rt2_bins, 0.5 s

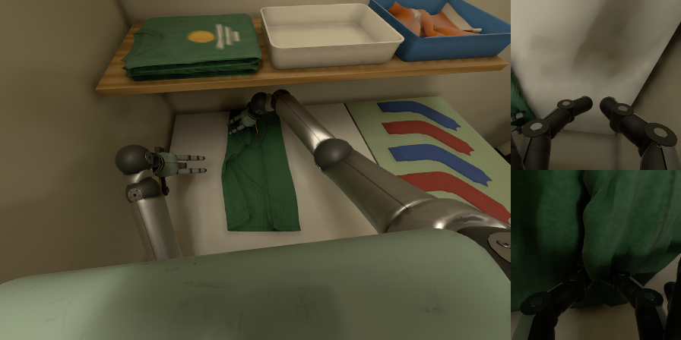R 763 -32 776, 42 24 -87, -27 95 13, 0, tips 0 -9 145, 23 89 140, 0 7 147, -23 81 144. L 500 244 852, 46 -4 -89, 1 100 -4, 7, tips 0 13 145, 23 -101 130, 0 -11 146, -23 -99 132. Base. Head -6 59. Camera 122 -7 1412, 51 -6 -86, -11 -99 0

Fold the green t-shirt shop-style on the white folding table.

0 129 127 137 128 128 128 255 128 128 128 128 128 128 128 128 128 128 126 129 128 128 128 128 128 128 241 128 128 128 128 128 128 128 128 128 128 128 128 128 128 128 128 128
